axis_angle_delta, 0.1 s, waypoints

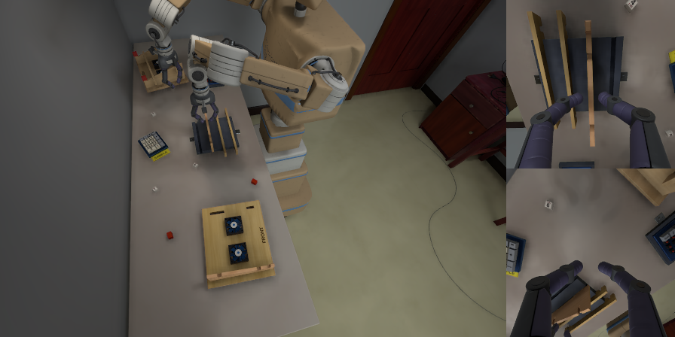R 475 -163 162, -1 -4 -100, -72 -69 3, 21, tips 0 -19 146, 0 18 147. L 375 38 117, 0 0 -100, 100 -1 0, 21, tips 0 19 146, 0 -18 147. Base. Camera 392 740 841, -17 -50 -85, -97 26 4

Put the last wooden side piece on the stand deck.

right position: 0.0 0.0 0.0; rotation: -0.34 0.53 -0.78 0.7; gripper: 2.1; thumb: 0.0 0.0 0.0; index: 0.0 0.0 0.0
left position: 0.0 0.0 -0.8; rotation: -0.25 0.20 -0.95 0.7; gripper: 2.1; thumb: 0.0 0.0 0.0; index: 0.0 0.0 0.0
base: 0.0 0.0 0.0
